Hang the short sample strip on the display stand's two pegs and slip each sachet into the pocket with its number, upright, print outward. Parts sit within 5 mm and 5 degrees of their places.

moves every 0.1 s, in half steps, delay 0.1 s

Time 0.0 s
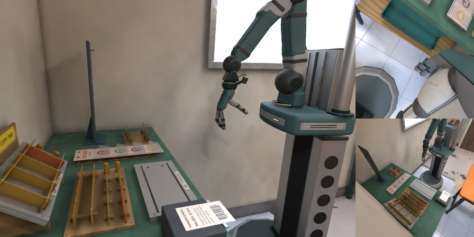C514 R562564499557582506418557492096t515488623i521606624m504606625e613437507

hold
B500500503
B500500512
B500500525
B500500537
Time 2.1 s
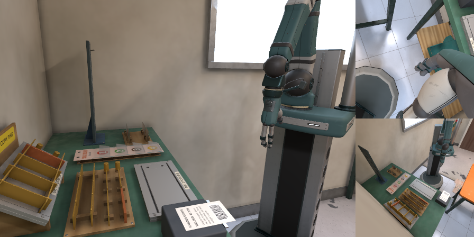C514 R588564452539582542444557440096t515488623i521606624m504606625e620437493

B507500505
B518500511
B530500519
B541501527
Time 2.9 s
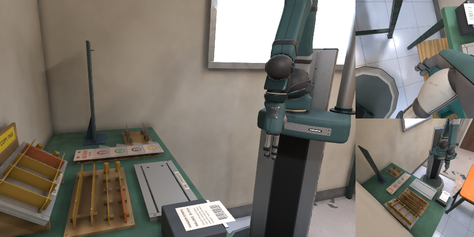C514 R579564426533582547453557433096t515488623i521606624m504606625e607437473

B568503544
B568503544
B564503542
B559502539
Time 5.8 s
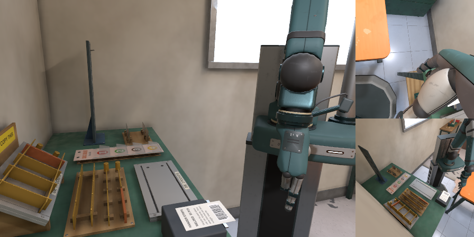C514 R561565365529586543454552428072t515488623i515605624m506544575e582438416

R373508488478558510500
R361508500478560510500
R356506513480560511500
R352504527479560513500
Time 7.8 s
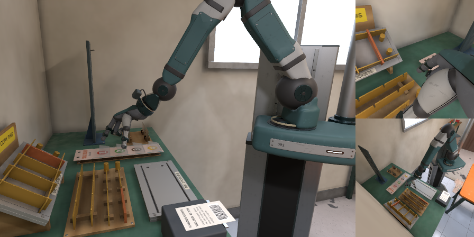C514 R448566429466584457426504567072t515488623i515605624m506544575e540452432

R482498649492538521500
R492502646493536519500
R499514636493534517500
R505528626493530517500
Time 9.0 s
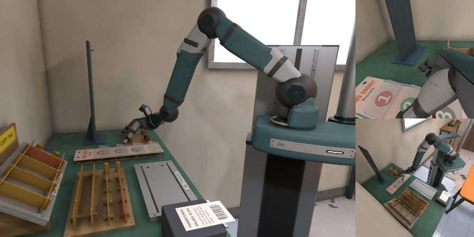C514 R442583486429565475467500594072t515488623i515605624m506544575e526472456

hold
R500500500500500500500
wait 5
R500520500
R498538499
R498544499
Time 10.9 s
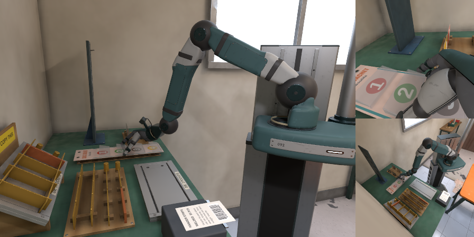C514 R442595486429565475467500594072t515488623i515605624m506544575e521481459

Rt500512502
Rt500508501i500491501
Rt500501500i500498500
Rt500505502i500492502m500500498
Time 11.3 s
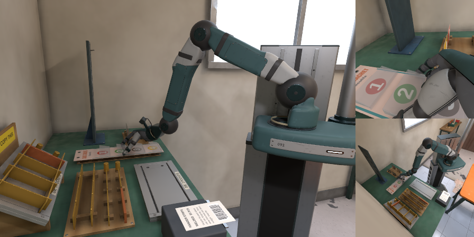C514 R442595486429565475467500594062t515494624i515598625m506544575e521481459

Rt500511503i500488503m500500497
Rt500515502i500486502m500500497
Rm500500497
Rm500500497
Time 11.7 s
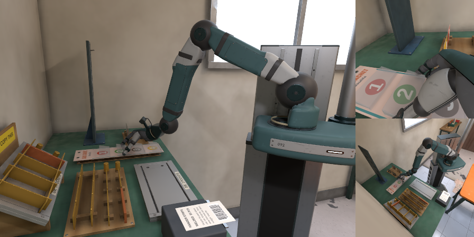C514 R442595486429565475467500594061t516494625i515597626m506544572e521481459

Rm500500497
R500496500m500500497
R500480500
R498460499499500502500i501487502m500500497
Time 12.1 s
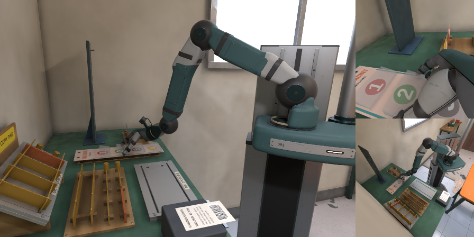C514 R442594486429565475467500594061t515495624i515597626m506544568e521481459

R497440501499502506500
R496430502497504512500m500500497
R492426507497508521500
R488428509494510531500
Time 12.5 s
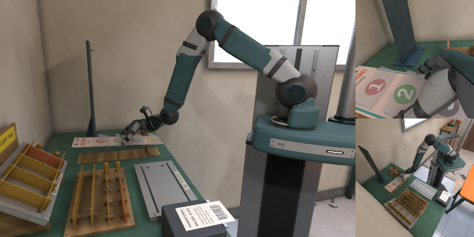C514 R442583486425562476468499595061t515495624i515597626m506544565e525473457

R486436508491510539500m500501498
R486446508491510543500
R484450512490508545500
R483450513488506544500
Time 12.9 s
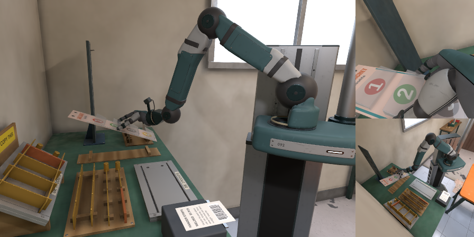C514 R439569488410539479476497597061t515495624i515597626m506545563e526472457

R483452513488504544500
R481452512489502547500
R481452512489500547500
R480452514487498546500
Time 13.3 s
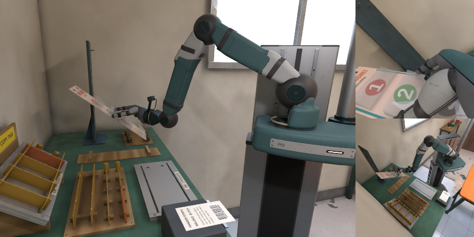C514 R434555492402502480480498598061t515495624i515597626m506545562e523476458

R480450514488496544500
R480450514490494545500t502513503
R480452514490494545500
R479452516491492543500
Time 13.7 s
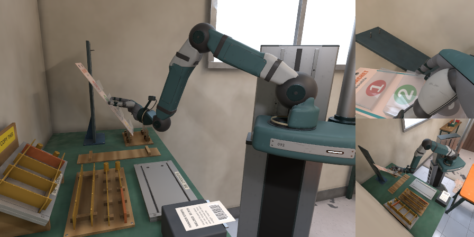C514 R430543494408468479478500597062t515494625i515597626m506545562e520483460

R480454514490490541500
R484460512492490534500
R487470511494492526500
R491478508496494519500
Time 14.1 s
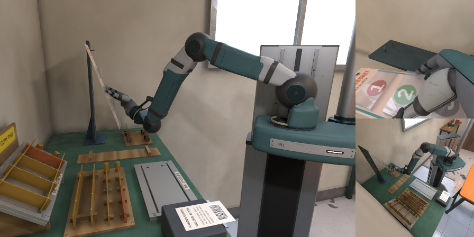C514 R426533496422443475471499596061t516494625i515597626m506545562e516491461

R497488505498496511500
hold
hold
hold
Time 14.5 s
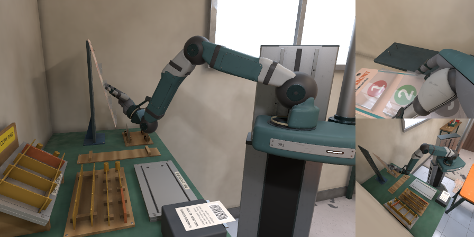C514 R425531497426438474469498595057t516497626i515594626m506545562e515493461

Rt499506500i500495500
Rt498488497i499509498m500499506
R500500500500500500500t499490497m500499512
Rt500493498
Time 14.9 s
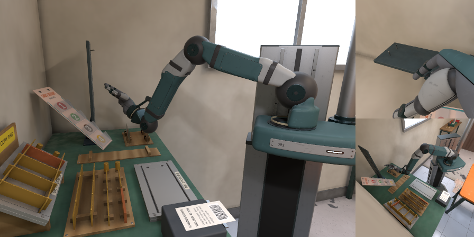C514 R425531497426438475469498595049t515502626i515589627m506544566e516493461

Rt500497500i500501500m500500506
Rt500505501i500494501m500500501
Rt500501500i500499500
Rt500506500i500496500m500500499
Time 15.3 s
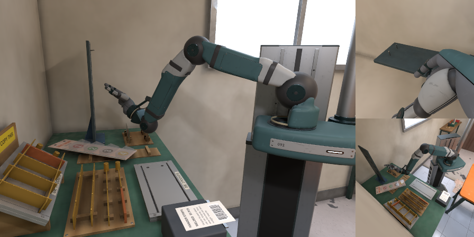C514 R425531497426438475469498595052t515500626i515590626m506544574e516493461

Rt500508500i501493500m500500497
Rt500510500i501490500m500500497
Rt500496499i500507499m500500502
R498502499499500497500t500486499i500516499m500500503
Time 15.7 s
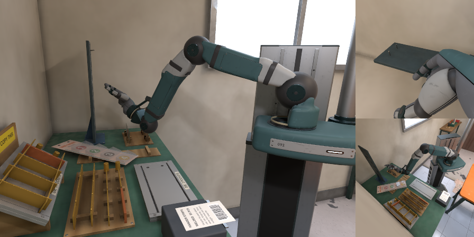C514 R425531497426438475469498595040t515508625i516583626m506544571e516493461

R492512498497500489500t500480498i500521498
R486524496494500478500
R477534496491500467500
R473540496488500461500
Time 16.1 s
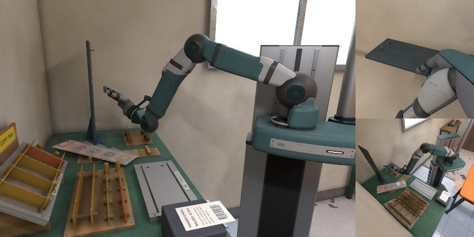C514 R423535497420445477469504595070t515489623i516605624m506544574e516492461

R469546494487500455500
R466548492487498451500
R465550493488498449500
R464548495488498449500
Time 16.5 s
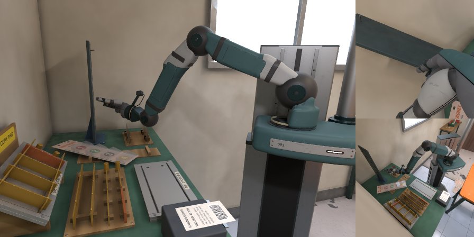C514 R415546496406472480473523594072t515488623i516605624m506544574e518486458

R464548495488496449500
R464550495488496449500
R463548497488496449500
R460548497488494449500
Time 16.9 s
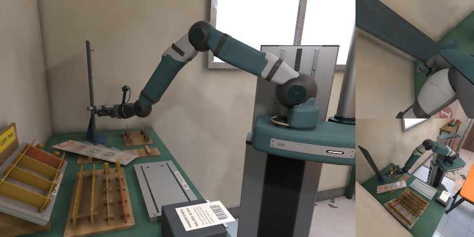C514 R408557495402501479481538591072t515488623i516605624m506544574e519482456

R460552497490494450500
R459554499489494452500
R461558503490494457500
R467558504493494464500
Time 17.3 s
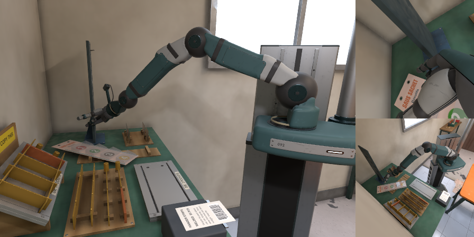C514 R398570494411536472494551586072t515488623i516605624m506544574e516487455

R478556506495496474500
R484550507498496483500
R489544507499498490500
R489538507
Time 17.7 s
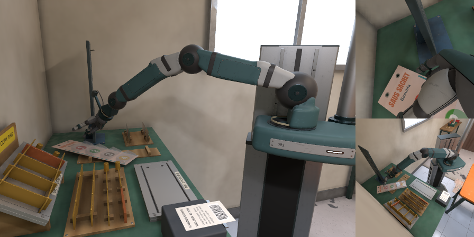C514 R393582495419550468500554584072t515488623i516605624m506544574e511501457

R489534507499500497500
R492528507
R495514504501498498500
hold
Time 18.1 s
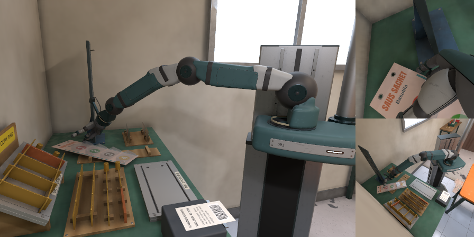C514 R391589496421551468501555584072t515488623i516605624m506544574e509511458

R502500501
hold
hold
R499496497
R500494493
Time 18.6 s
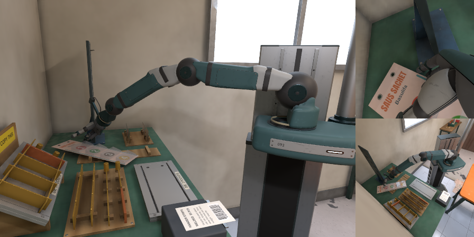C514 R391589496421552468501554584072t515488623i516605624m506544574e509512458

R500496488
R499498486500498500500
R499498481
R500498477500498500500
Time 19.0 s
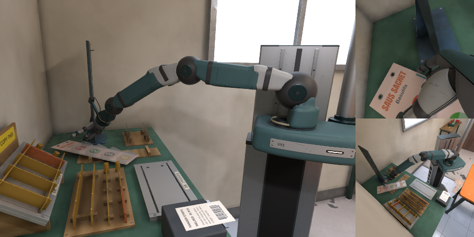C514 R391589494421552467501555584072t515488623i516605624m506544574e509510457

R498498471500496500500
R498500471500496500500
R498500471500496500500
R499498469500496500500
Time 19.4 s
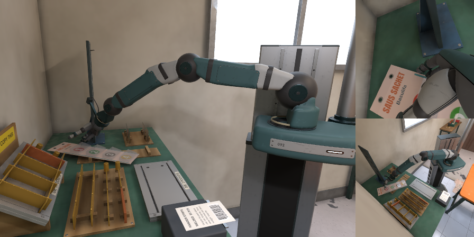C514 R391588488422552465498555584072t515488623i516605624m506544574e509508455

R498498468500496500500
R498500471500496500500
R498500471500496500500
R498498471500496500500
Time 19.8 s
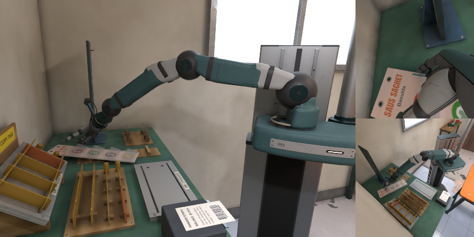C514 R391588483423551463496555584072t515488623i516605624m506544574e508506452

R497498473500496500500
R498498476
R499500481500498500500
R500500484500498500500
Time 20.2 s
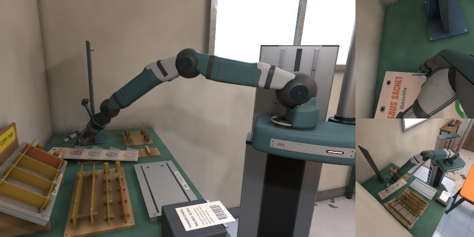C514 R390588477424551461494555584072t515488623i516605624m506544574e508504450

hold
hold
hold
R501500494500498500500
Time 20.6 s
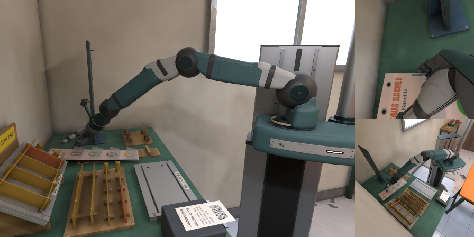C514 R390588475424551460493555583072t515488623i516605624m506544574e508503449

R501500487
R501498482500496500500
R502498480
R502500480500496500500
